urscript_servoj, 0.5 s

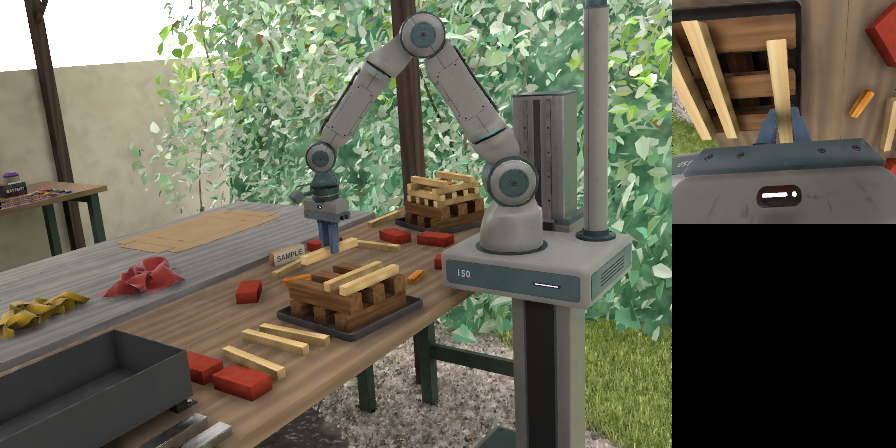R joints 55 23 0 119 -1 38 -50, 306 -352 141, -1 -1 -100, -7 -100 1, 19. Torso joints 548. Base. Camera 1495 692 585, -74 -63 -24, -63 77 -9
servoj([0.9523, 0.3950, -0.0007, 2.0732, -0.0216, 0.6710, -0.8641])
rq_move(211)
set_torso([0.548])
set_base([0.000, 0.000, 0.0000])

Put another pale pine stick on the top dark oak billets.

servoj([0.8256, 0.3727, 0.0134, 2.1407, -0.0212, 0.6300, -0.6987])
rq_move(227)
set_base([0.000, 0.000, -0.0004])
